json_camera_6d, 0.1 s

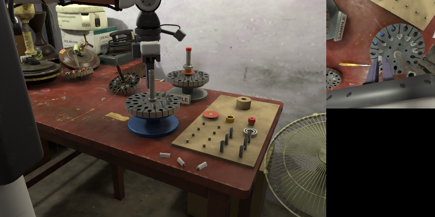R -36 -73 755, 2 91 40, 15 40 -90, 10. Base. Camera 354, -1 -91 -41
{"arm": {"position": [-0.036, -0.073, 0.755], "rotation": [0.988, -0.077, 0.132, 0.152, 0.397, -0.905], "gripper": 0.010}, "base": [0.000, 0.000, 0.000]}

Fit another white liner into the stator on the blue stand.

{"arm": {"position": [-0.036, -0.069, 0.756], "rotation": [0.988, -0.077, 0.132, 0.152, 0.398, -0.905], "gripper": 0.008}, "base": [0.000, 0.000, 0.000]}
